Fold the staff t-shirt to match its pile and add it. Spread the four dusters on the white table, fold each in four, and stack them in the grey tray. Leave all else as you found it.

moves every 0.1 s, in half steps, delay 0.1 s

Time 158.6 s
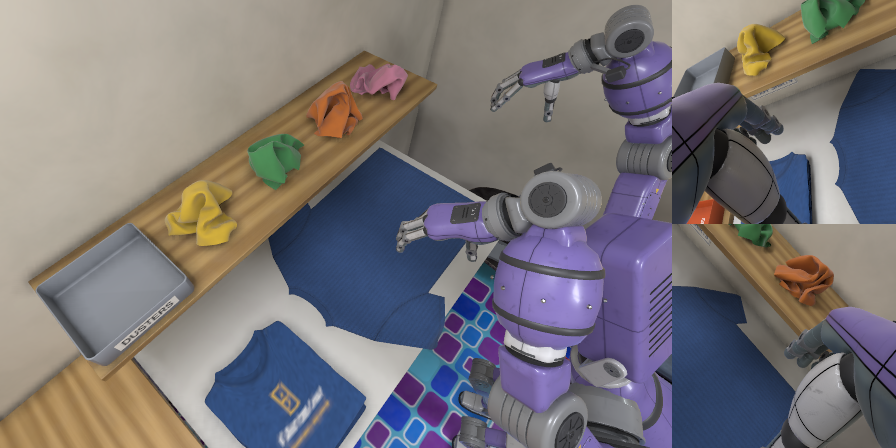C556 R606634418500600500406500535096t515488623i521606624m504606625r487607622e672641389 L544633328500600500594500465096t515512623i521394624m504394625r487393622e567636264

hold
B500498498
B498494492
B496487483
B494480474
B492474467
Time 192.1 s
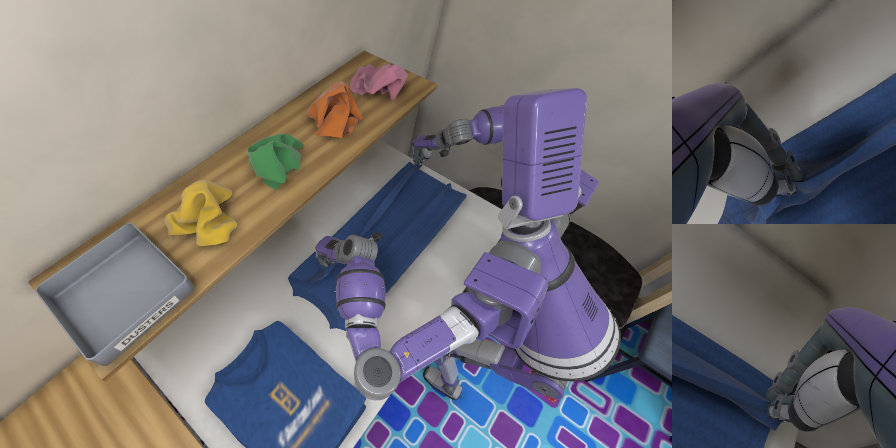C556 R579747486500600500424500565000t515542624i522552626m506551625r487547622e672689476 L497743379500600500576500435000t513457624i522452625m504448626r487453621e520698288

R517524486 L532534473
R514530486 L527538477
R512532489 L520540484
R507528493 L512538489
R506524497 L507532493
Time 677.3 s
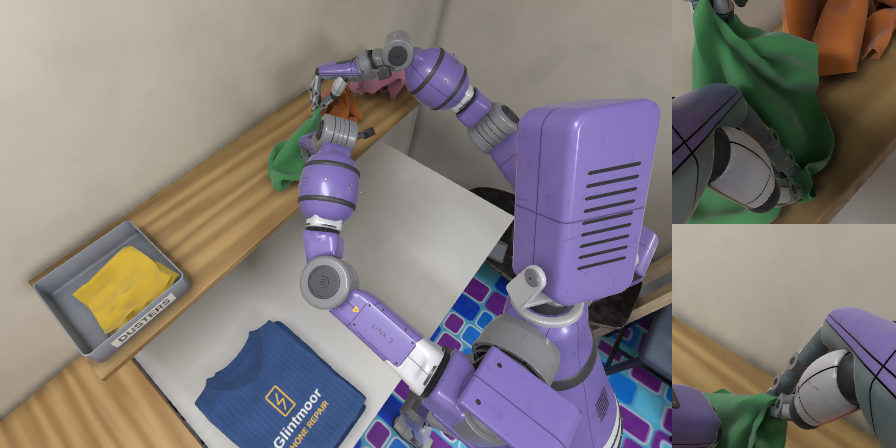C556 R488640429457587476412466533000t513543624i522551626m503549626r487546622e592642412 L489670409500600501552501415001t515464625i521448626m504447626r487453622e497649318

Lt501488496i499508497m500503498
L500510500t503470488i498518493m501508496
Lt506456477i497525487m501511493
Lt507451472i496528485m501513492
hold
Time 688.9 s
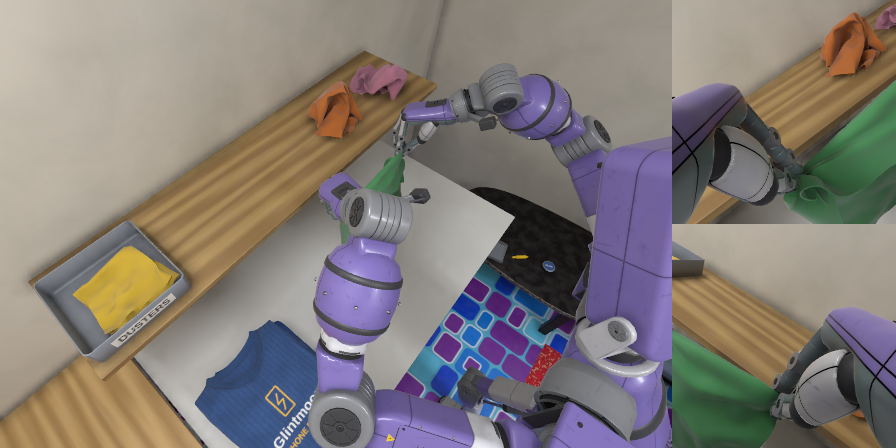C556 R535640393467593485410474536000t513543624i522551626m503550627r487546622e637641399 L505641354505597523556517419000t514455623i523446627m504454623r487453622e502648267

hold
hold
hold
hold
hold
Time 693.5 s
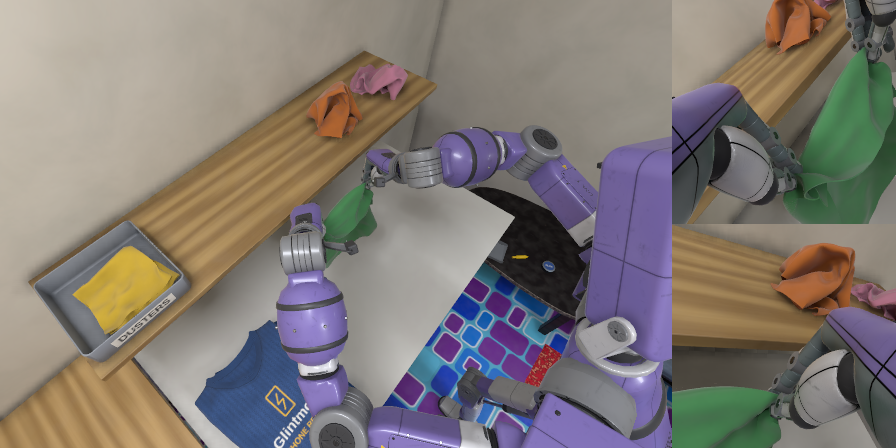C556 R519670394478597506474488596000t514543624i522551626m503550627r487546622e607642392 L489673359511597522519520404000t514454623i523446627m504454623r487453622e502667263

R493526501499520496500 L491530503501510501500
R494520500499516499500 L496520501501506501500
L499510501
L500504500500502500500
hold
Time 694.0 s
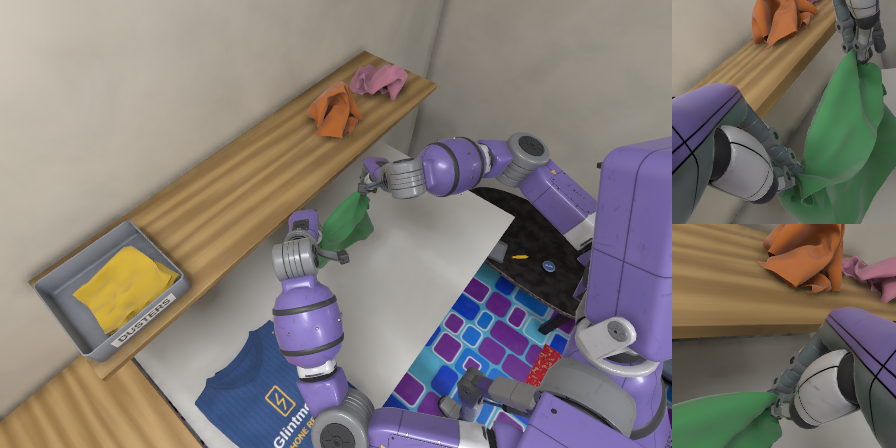C556 R517676394481598508487490599000t514543624i522551626m503550627r487546622e601644389 L487678360511597523513521403000t514453623i523447627m504454623r487453622e503671263

hold
hold
hold
hold
hold
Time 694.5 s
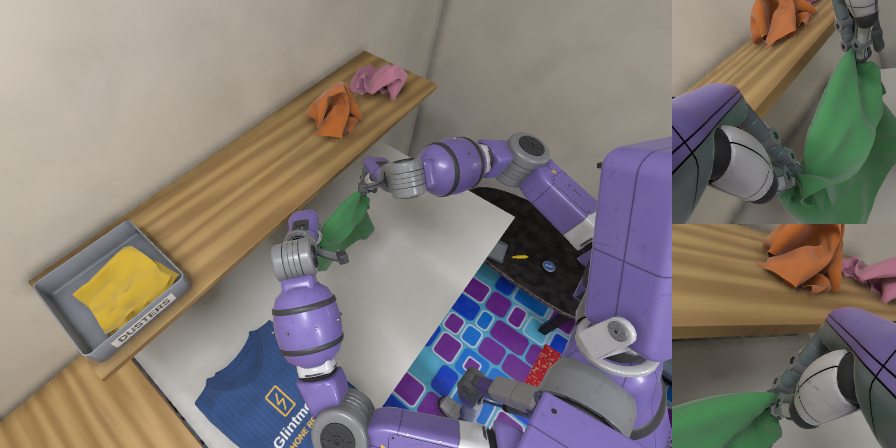C556 R518676394481598508487489599000t514543624i522551626m503550627r487546622e601644389 L487678360511597522512521403000t514453623i523447627m504454623r487453622e503671263

hold
R501502501
hold
hold
hold
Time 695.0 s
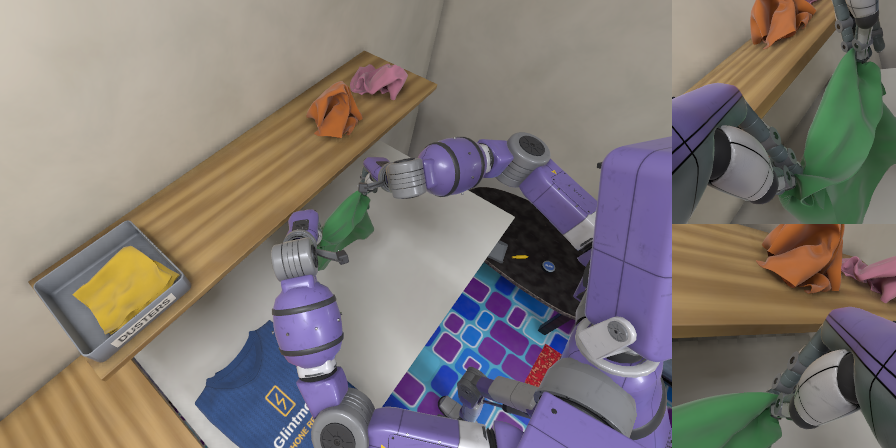C556 R518676394481598508487489599000t514543624i522551626m503550627r487546622e601644389 L487678360511597522512521403000t514453623i523447627m504454623r487453622e503671263

hold
hold
hold
hold
hold
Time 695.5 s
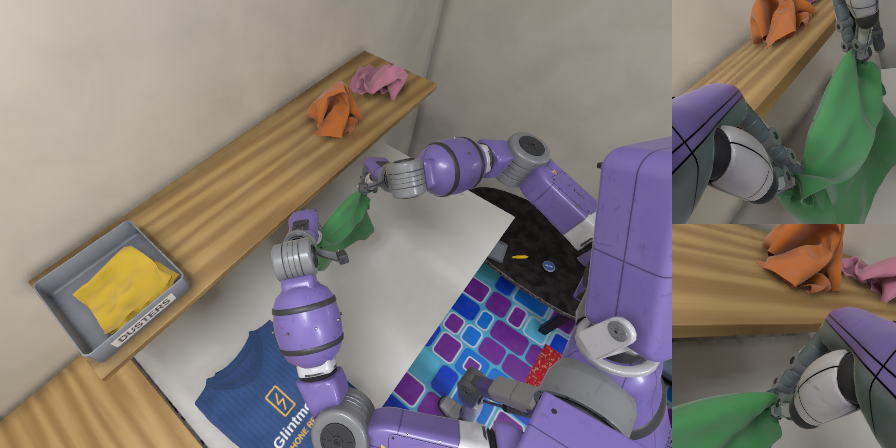C556 R518676394481598508487489599000t514543624i522551626m503550627r487546622e601644389 L487678360511597522512521403000t514453623i523447627m504454623r487453622e503671263

hold
hold
hold
hold
R501500501 L499502499
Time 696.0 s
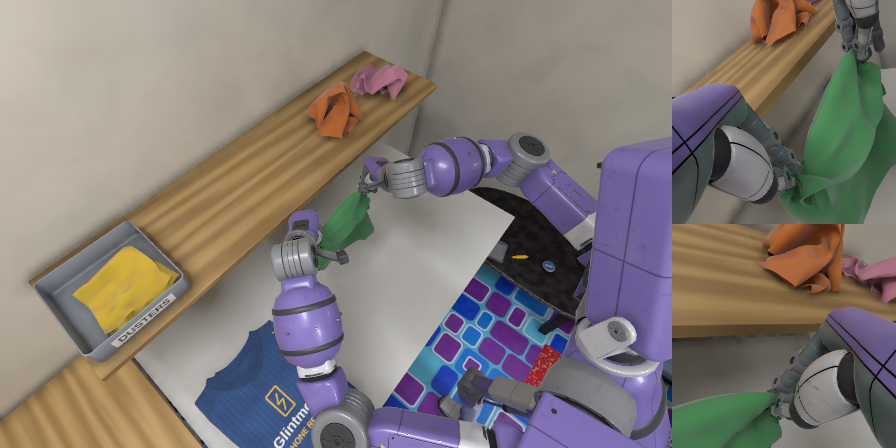C556 R518676394481598508487489599000t514543624i522551626m503550627r487546622e601644389 L487678360511597522512521403000t514453623i523447627m504454623r487453622e503671263

R504502504 L496502496
R504504507 L494502494
R504504507 L494502494
R506502506e506494503 L494502494
R506502506 L494502494
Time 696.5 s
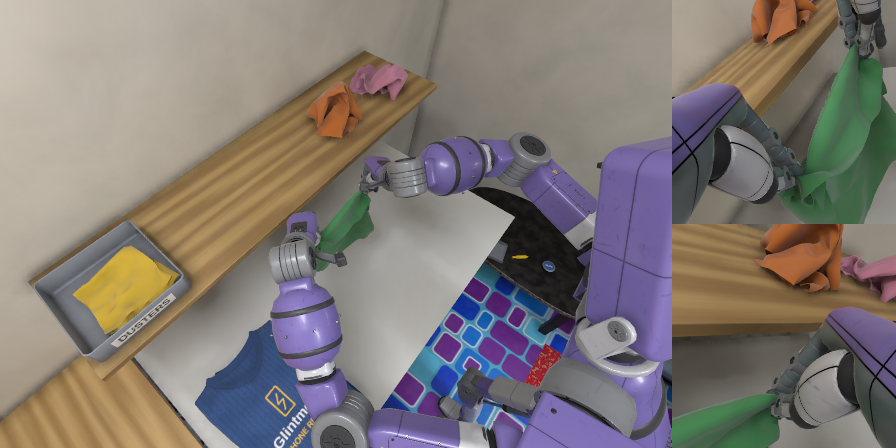C556 R519677395481598508487489599000t514543624i522551626m503550627r487546622e602644390 L486679359511597522512521403000t514453623i523447627m504454623r487453622e503671262

R506502506 L496502493
R506502506 L496504493
R506502506 L494504494
R504502507 L493502493
R505502509 L493502493
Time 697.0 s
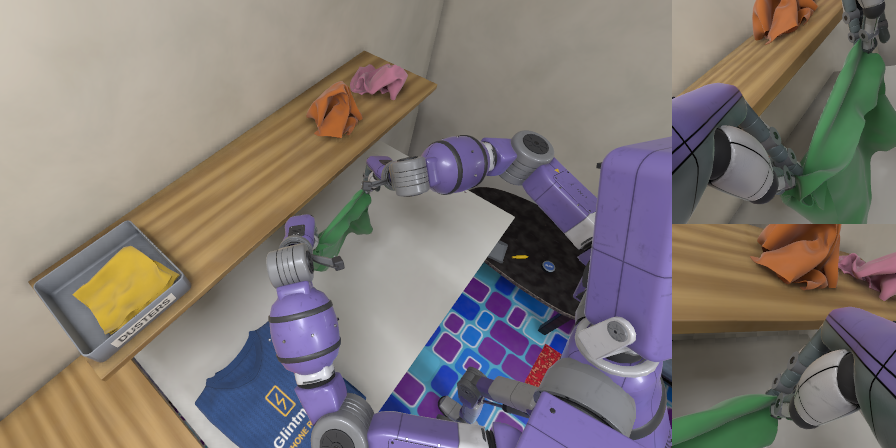C556 R520677397481598508487490599000t514543624i522551626m503550627r487546622e604644391 L485680357511597523512521403000t514453623i523447627m504454623r487453622e503671261

R507502507 L493504493
R499498499 L501500501
hold
hold
hold
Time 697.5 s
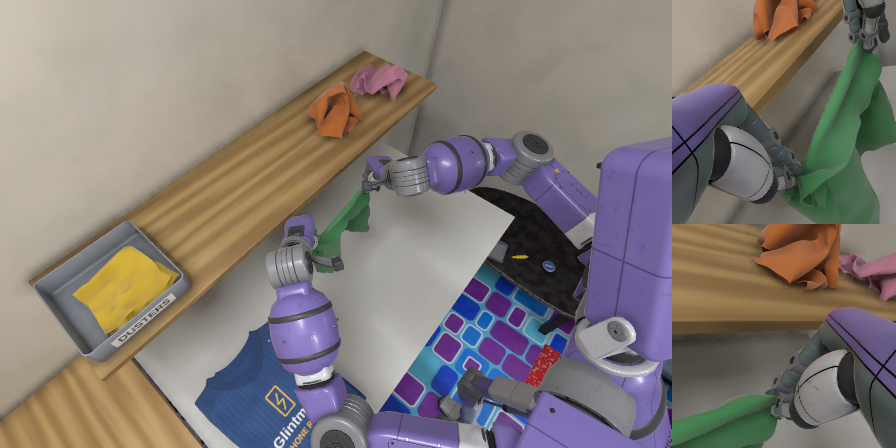C556 R520677397481598508487490599000t514543624i522551626m503550627r487546622e604644391 L485680357511597523512521403000t514453623i523447627m504454623r487453622e503672261

hold
hold
hold
hold
hold
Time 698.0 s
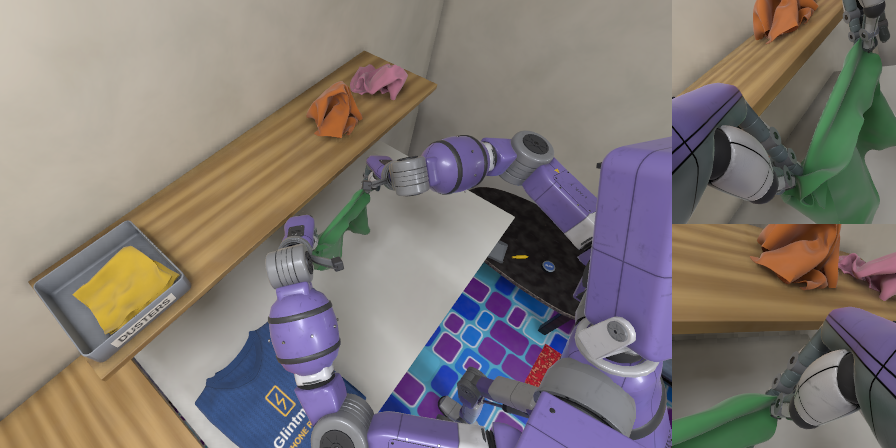C556 R520677397481598508487490599000t514543624i522551626m503550627r487546622e604644391 L485680357511597523512521403000t514453623i523447627m504454623r487453622e503672261

hold
hold
hold
hold
hold
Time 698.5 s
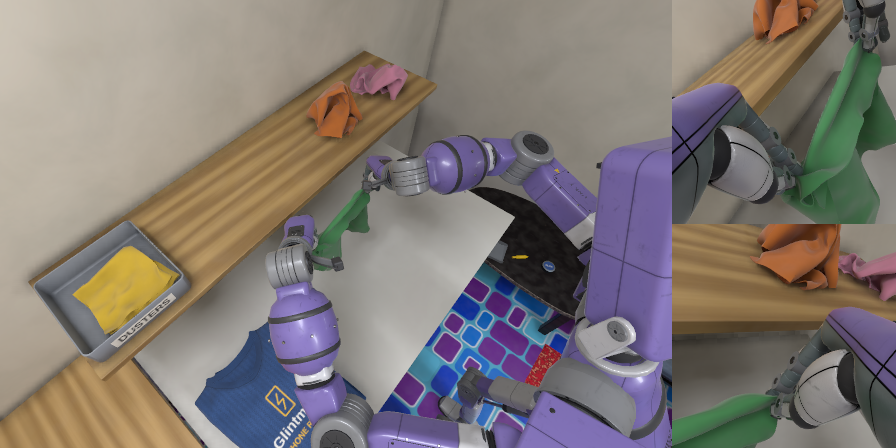C556 R520677397481598508487490599000t514543624i522551626m503550627r487546622e604644391 L485680357511597523512521403000t514453623i523447627m504454623r487453622e503672261

hold
hold
hold
hold
hold
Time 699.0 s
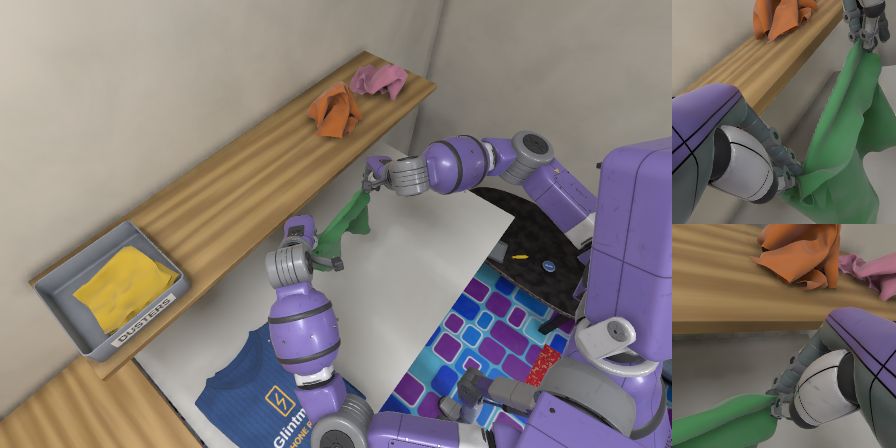C556 R520677397481598508487490599000t514543624i522551626m503550627r487546622e604644391 L485680357511597523512521403000t514453623i523447627m504454623r487453622e503672261

hold
hold
hold
hold
hold
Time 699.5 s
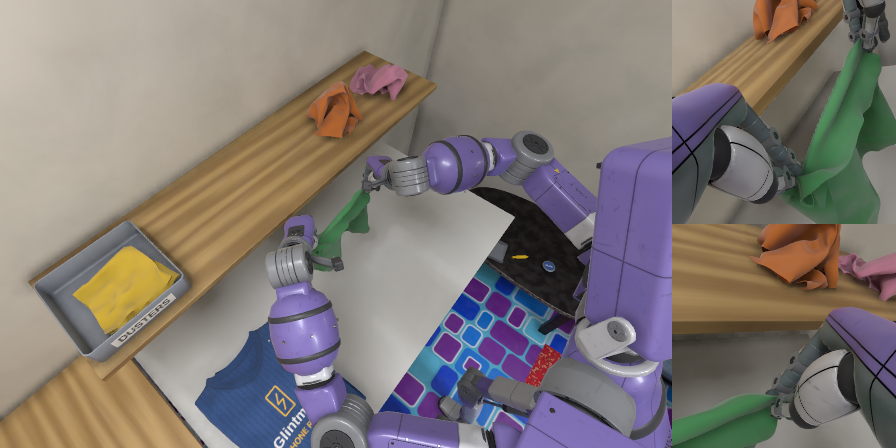C556 R520677397481598508487490599000t514543624i522551626m503550627r487546622e604644391 L485680357511597523512521403000t514453623i523447627m504454623r487453622e503672261

hold
hold
hold
hold
hold
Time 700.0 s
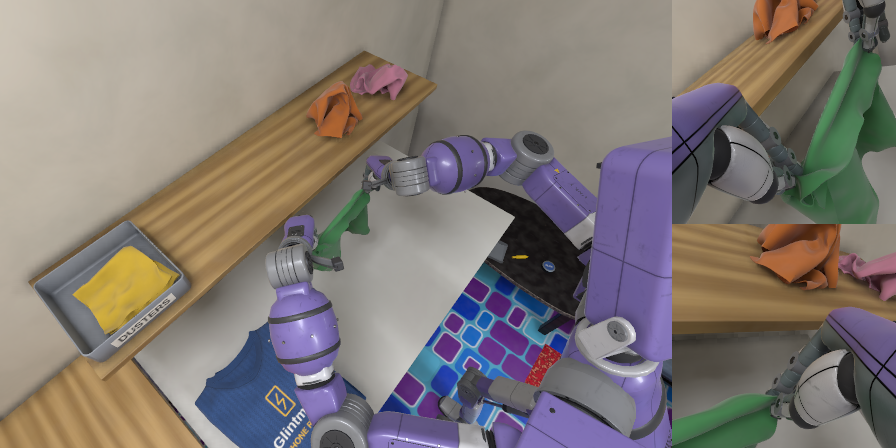C556 R520677397481598508487490599000t514543624i522551626m503550627r487546622e604644391 L485680357511597523512521403000t514453623i523447627m504454623r487453622e503672261

hold
hold
hold
hold
hold
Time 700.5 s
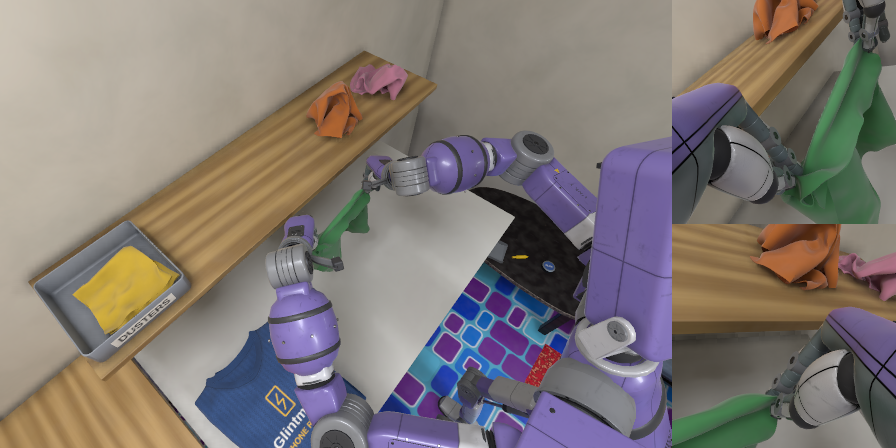C556 R520677397481598508487490599000t514543624i522551626m503550627r487546622e604644391 L485680357511597523512521403000t514453623i523447627m504454623r487453622e503672261

hold
hold
hold
hold
hold
